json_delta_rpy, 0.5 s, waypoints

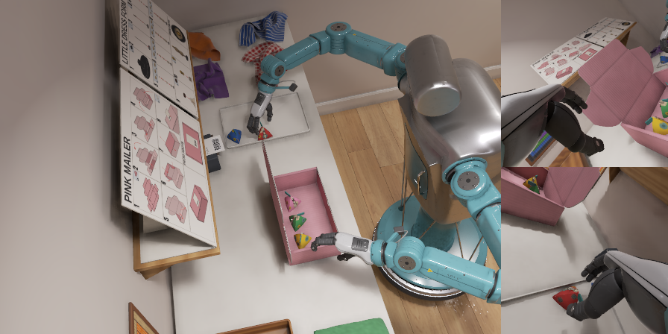R 618 -302 849, 0 0 -100, 77 64 0, 58, tips 15 11 124, 21 85 126, 4 83 125. L 527 309 992, 52 -24 -82, -74 35 -57, 66, tips 15 -7 125, 21 -87 126, 4 -87 125. Base. Camera 681 882 2213, 1 -59 -80, -98 15 -12

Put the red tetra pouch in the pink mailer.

{"right": {"position": {"x": -0.1, "y": 1.3, "z": -48.8}, "rotation": {"roll": 0.0, "pitch": 0.0, "yaw": -0.5}, "grip": 0.45, "thumb": {"thumb_x": 0.1, "thumb_y": 7.3, "thumb_z": 0.0}, "index": {"index_x": 0.0, "index_y": -8.5, "index_z": 0.0}, "middle": {"middle_x": 0.0, "middle_y": -9.3, "middle_z": 0.0}}, "left": {"position": {"x": 0.1, "y": 0.0, "z": 0.0}, "grip": 0.69, "thumb": {"thumb_x": 0.1, "thumb_y": 0.3, "thumb_z": 0.0}, "index": {"index_x": 0.0, "index_y": -0.2, "index_z": 0.0}, "middle": {"middle_x": 0.0, "middle_y": -0.2, "middle_z": 0.0}}, "base": {"forward": 0.1, "left": 0.0, "turn_left": 0.0}}
